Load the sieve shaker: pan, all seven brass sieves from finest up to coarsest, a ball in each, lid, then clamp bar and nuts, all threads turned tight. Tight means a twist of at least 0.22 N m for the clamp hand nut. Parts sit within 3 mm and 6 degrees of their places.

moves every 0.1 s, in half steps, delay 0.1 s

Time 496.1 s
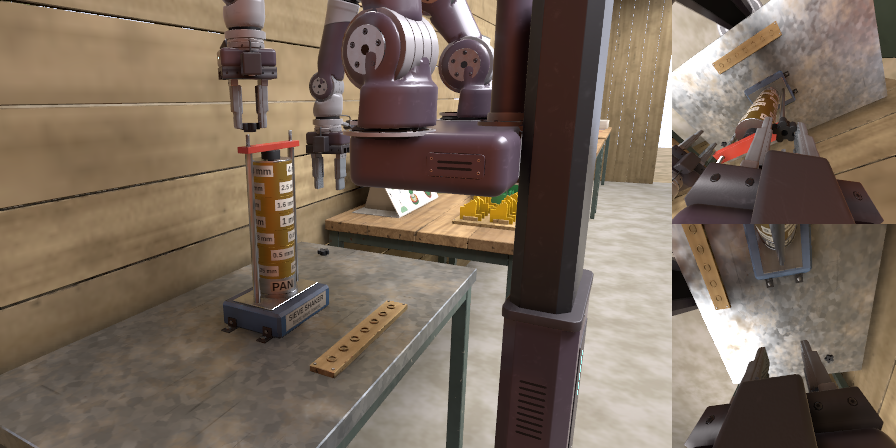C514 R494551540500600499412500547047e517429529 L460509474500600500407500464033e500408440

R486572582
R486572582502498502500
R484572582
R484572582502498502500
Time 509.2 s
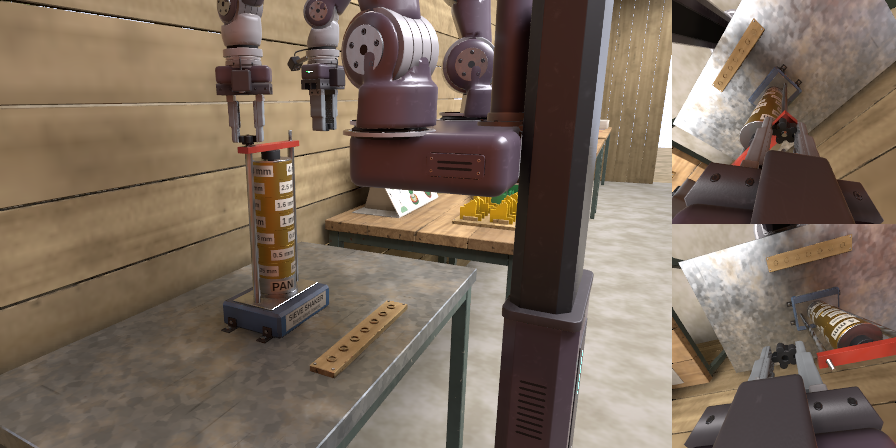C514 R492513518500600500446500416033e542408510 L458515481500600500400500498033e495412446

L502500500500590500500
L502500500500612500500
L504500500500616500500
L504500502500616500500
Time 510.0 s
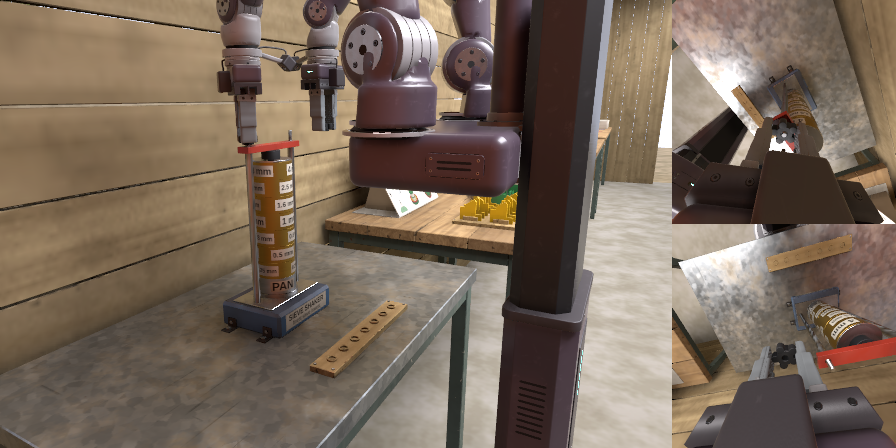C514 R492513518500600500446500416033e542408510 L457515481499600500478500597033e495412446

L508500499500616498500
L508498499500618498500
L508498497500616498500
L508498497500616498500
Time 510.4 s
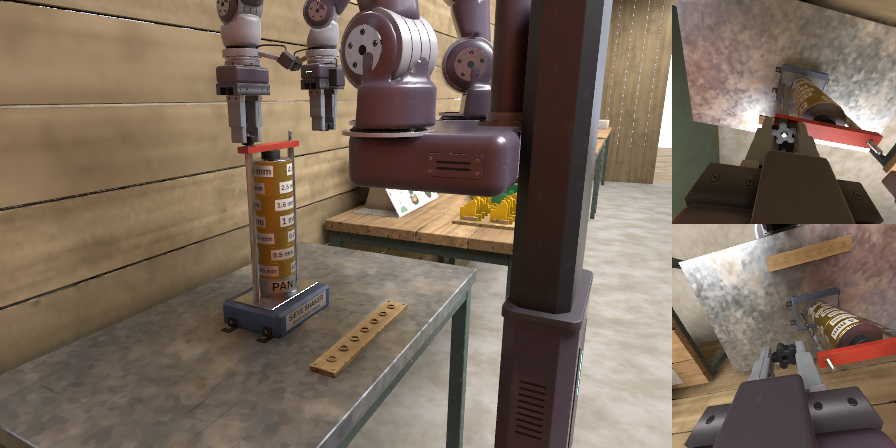C514 R492513518500600500446500416033e542408510 L457516481499600500558500582033e495412446

L508498495498616498500
L508498495498618498500
L508498495498616498500
L507498493498616498500
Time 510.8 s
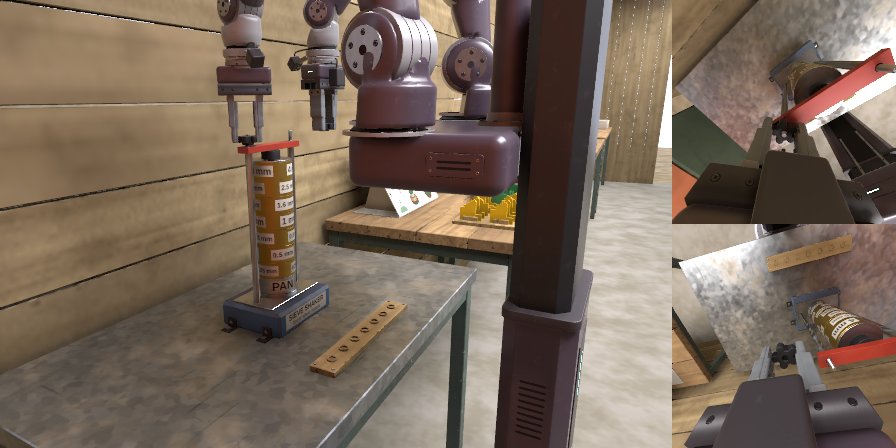C514 R492513519500600500446500416033e542408510 L457516482499600501599501512033e495412446

L507498493498616498500
L505498493498616498500
L505498493498618498500
L503498494498616498500
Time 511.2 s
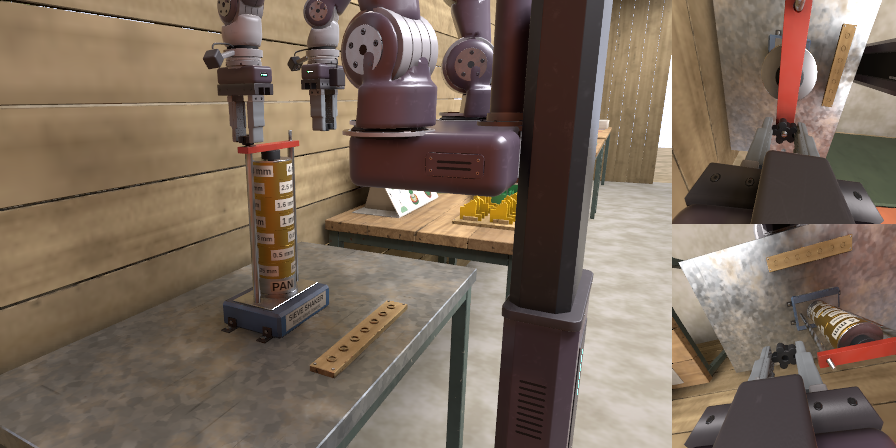C514 R492513519500600500446500416033e542408510 L457516482500600501575501434033e495412446

L503498494498616498500
L503498494498616500500
Re500502500 L501498494498610500500e496494502
L501498494498570500500
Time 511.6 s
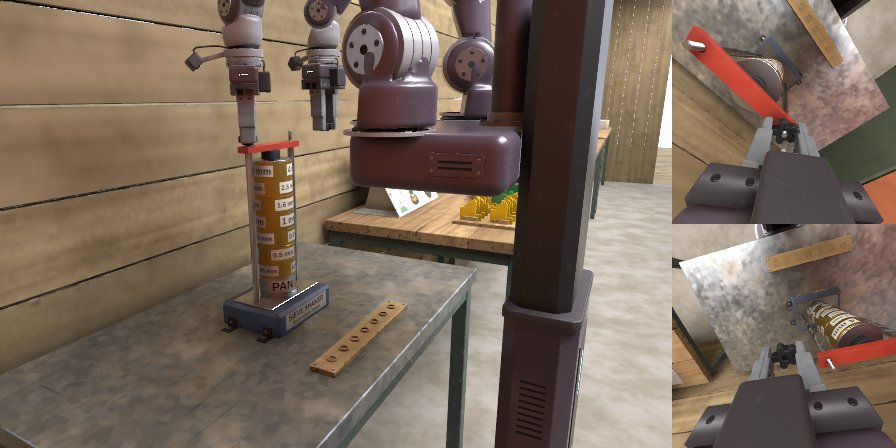C514 R493513519500600500446500416033e542408510 L458516482500600501502501400033e495412446

L502498496498528500500
hold
hold
L502498496498500500513
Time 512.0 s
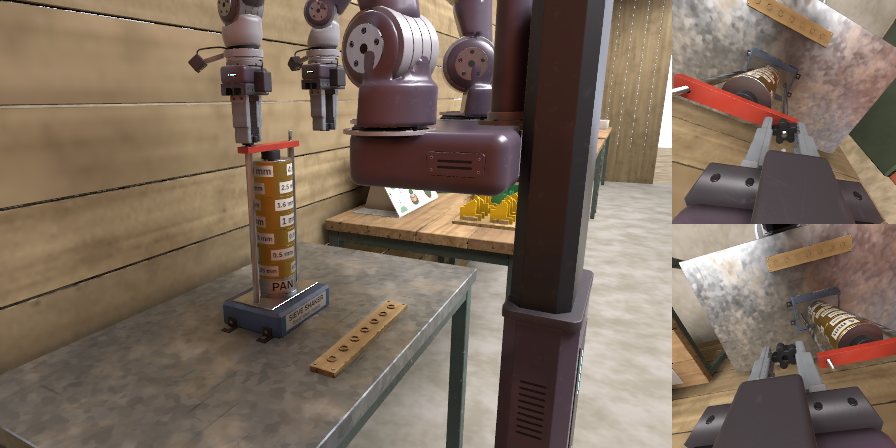C514 R493513519500600500446500416033e542408510 L458516481500600501470501405033e495411446

hold
hold
hold
L500500500500492500500
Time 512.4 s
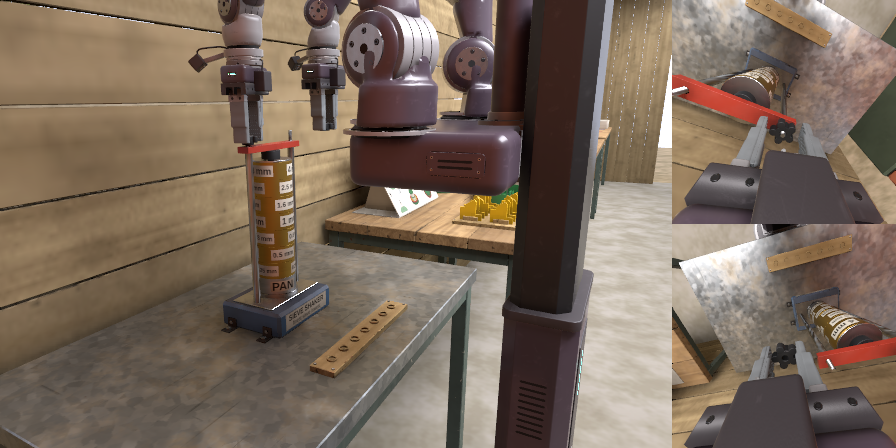C514 R493513518500600500446500416033e542408510 L458516481500600500470500405046e495411446

L500500500500452500500
L500498498500410500500
L502498498500390500500
L502500500498386502500
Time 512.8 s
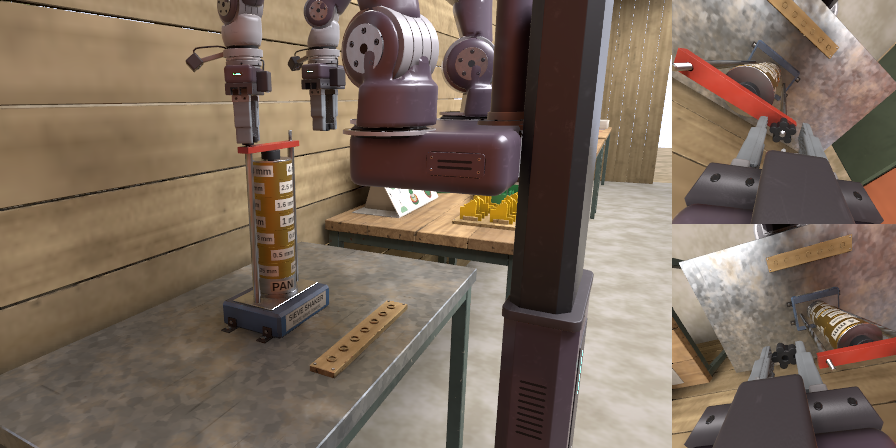C514 R493513518500600500446500416033e542408510 L458516481500600500502500400046e495411446

L500500500498384500500
L500500500500384500500
L500498500500384500500
L502498500500384502500
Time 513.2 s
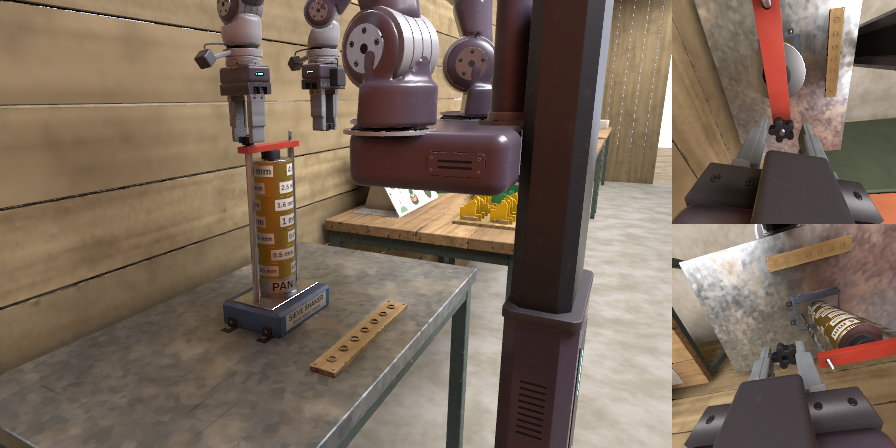C514 R493513518500600500446500416033e542408510 L458516481500600500576500435046e495412446

L502500500498384502500
L502500500500386500500
L500500500500386500500
L500498500500384500500
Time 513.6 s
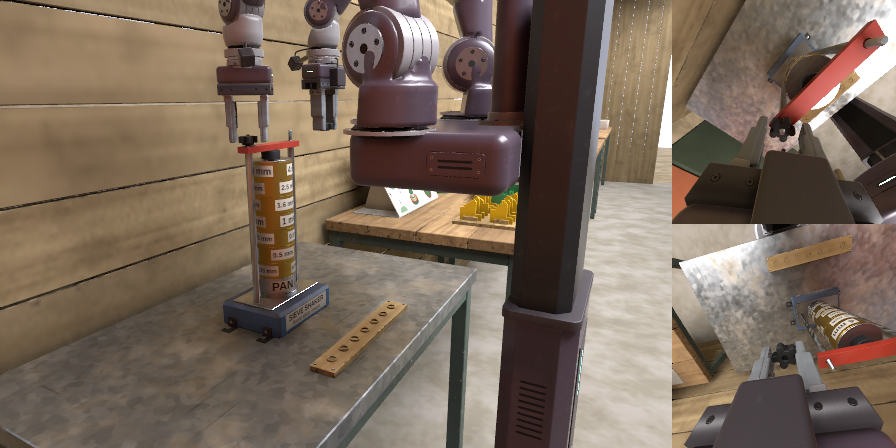C514 R493513518500600500446500416033e542408510 L458516481500600500599500512046e495412446

L502500500500384500500
L502500500500384500500
L500500498500386500500
L500498498500384500500
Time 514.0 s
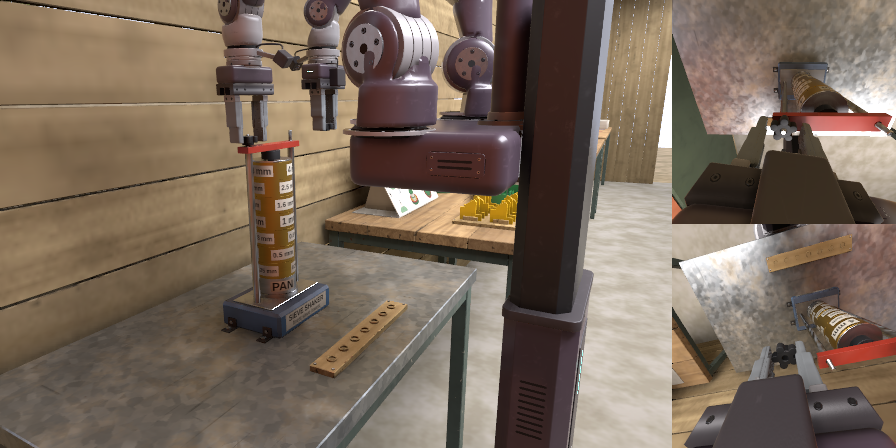C514 R493513518500600500446500416033e542408510 L458516481500600500557500582046e495412446

L502498500500384500500
L502500500498386500500
L502500500498386500500
L500500500500384502500
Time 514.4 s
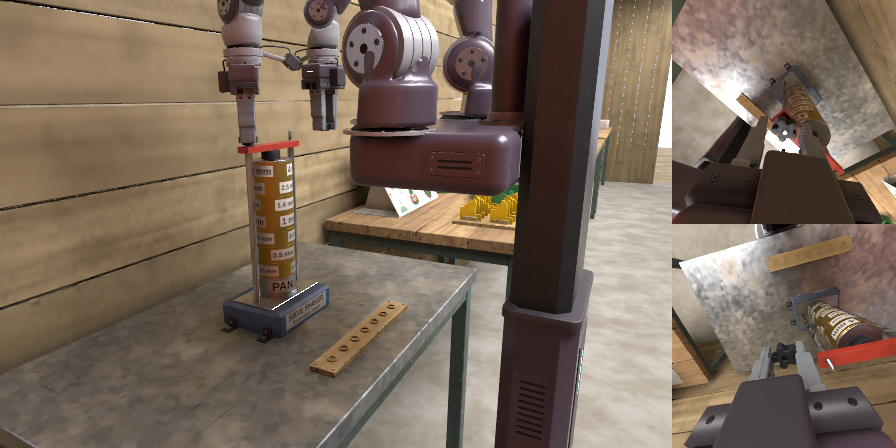C514 R493513518500600500446500416033e542408510 L458515481500600500477500597046e495412446

L500500500500384502500
L502500500500384500500
L502500500500384500500
L502500498500392502500
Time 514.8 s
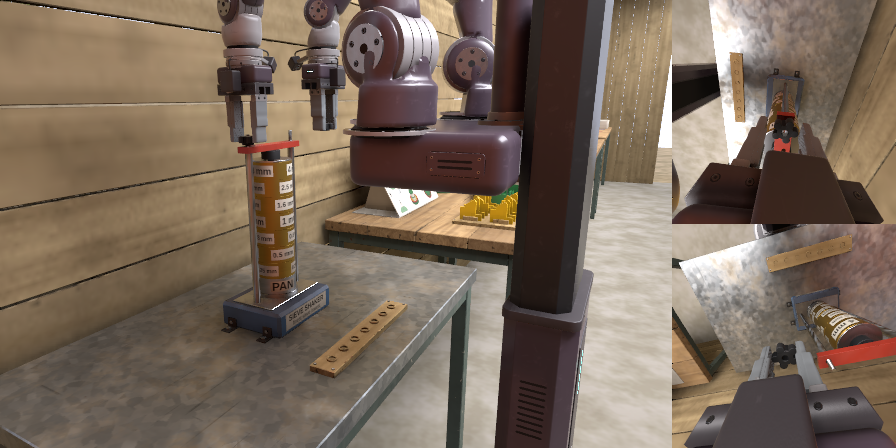C514 R493513518500600500446500416033e542408510 L458516481500600500412500548046e495412446

L502498498500432502500
L502498500500474500500
hold
L500500500500500500476
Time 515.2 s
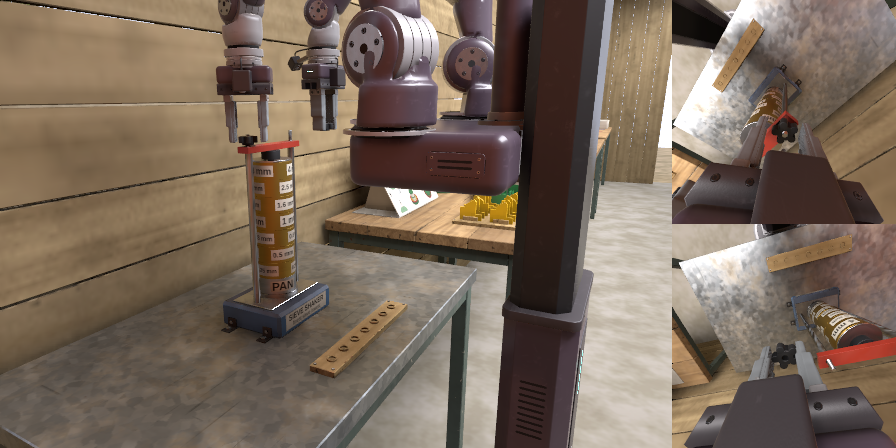C514 R493513518500600500446500416033e542408510 L458515481500600500400500498046e495412446

hold
hold
hold
L502500500500508500500
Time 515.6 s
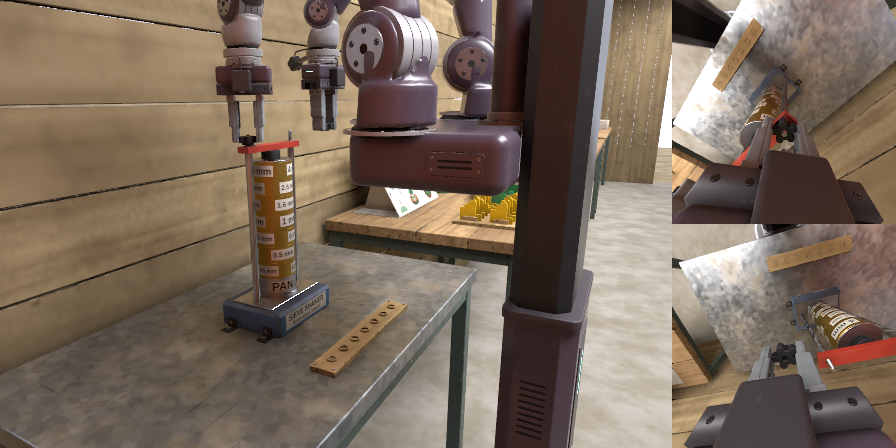C514 R493513518500600500446500416033e542408510 L458515481500600500400500498033e495412446

L502500500500548500500
L502500500500590500500
L502500500500610500500
L504500500500614500500
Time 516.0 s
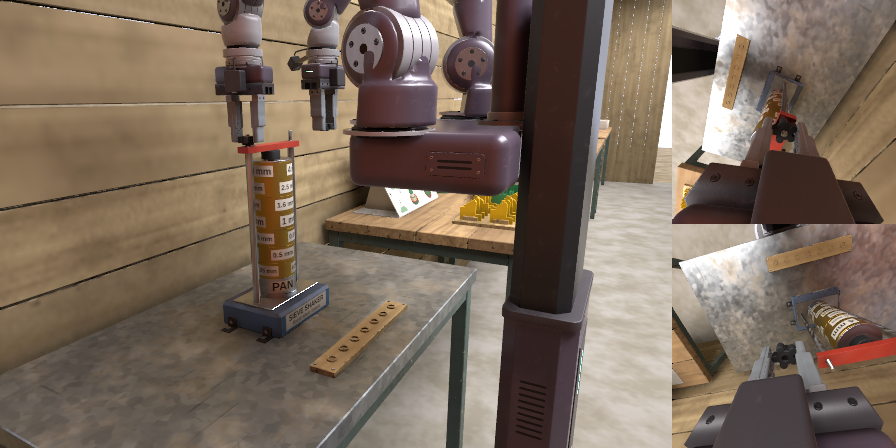C514 R492513518500600500446500416033e542408510 L458515481500600500408500540033e495412446

L504500500500616498500
L504500500500616498500
L506500499500616498500
L506500499500616498500
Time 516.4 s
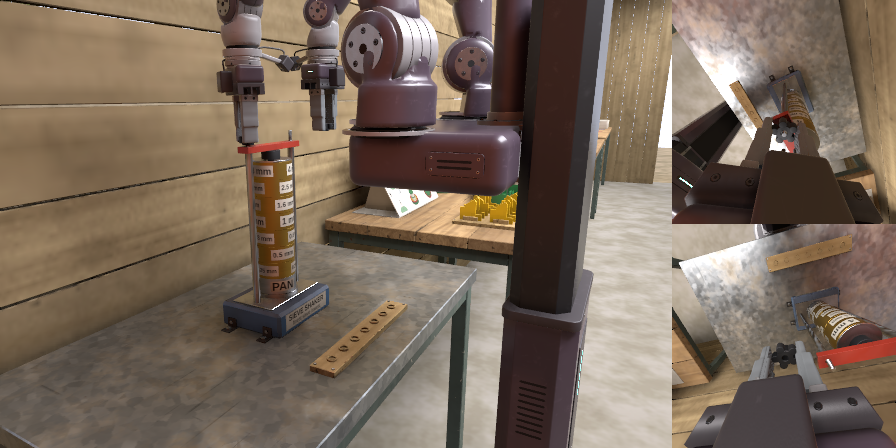C514 R492513518500600500446500416033e542408510 L457516481500600500468500595033e495412446

L506500499500618498500
L508498499500616498500
L508498499500616498500
L508498497500616498500
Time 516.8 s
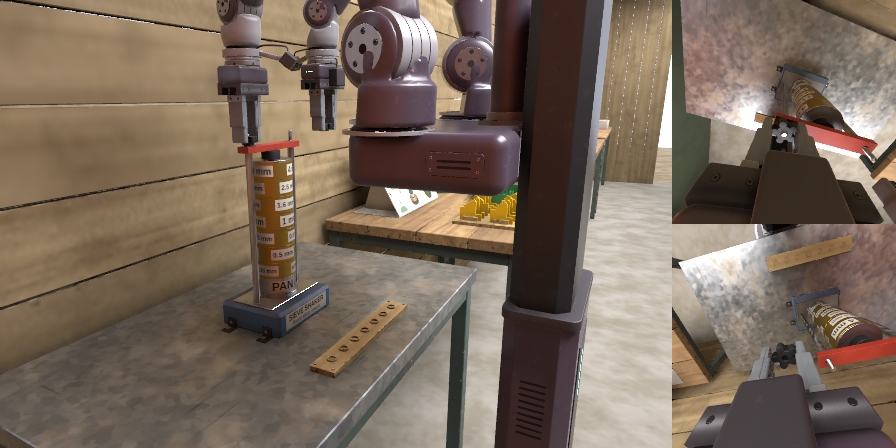C514 R492513518500600500446500416033e542408510 L457516481499600500549500587033e495412446

L508498497500616498500
L508498497498616498500
L508498495498616498500
L508498495498616498500
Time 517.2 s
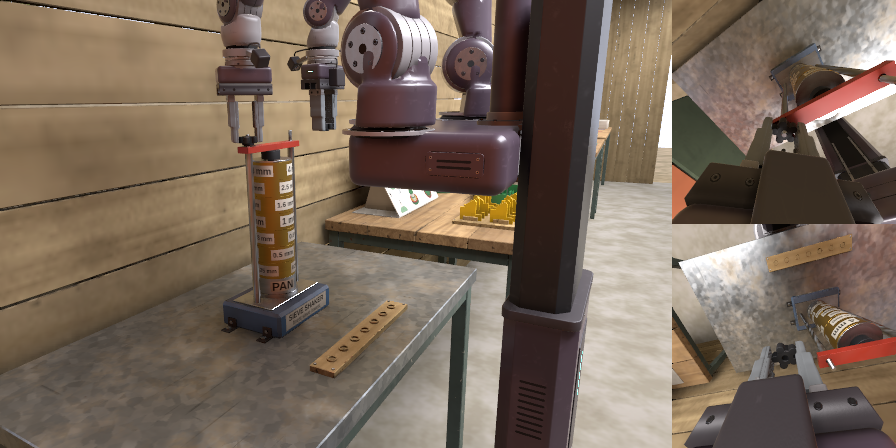C514 R492513519500600500446500416033e542408510 L457516482499600501598500522033e495412446

L508498495498616498500
L507498493498618498500
L505498493498616498500
L505498493498616498500
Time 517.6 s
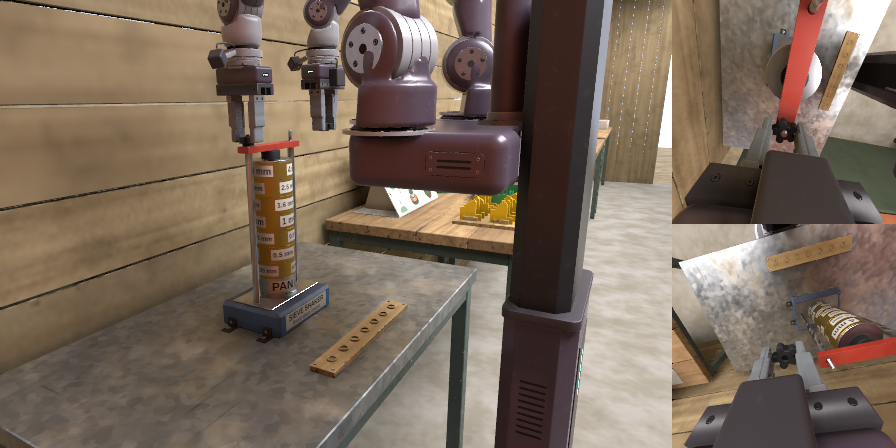C514 R492513519500600500446500416033e542408510 L457516482500600501582501442033e495412446

L505498493500616498500
L503498494500616498500
L503498494498616500500
L503498494498608500500
